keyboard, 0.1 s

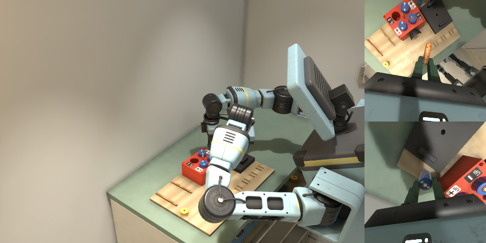R 97 1080 1473, -1 100 1, 13 1 -99, 32. L 168 917 1208, -1 94 34, 100 1 0, 13. Base. Camera 2031, -2 54 84, 100 3 0

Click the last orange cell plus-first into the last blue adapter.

R> r5 x10 L> x13
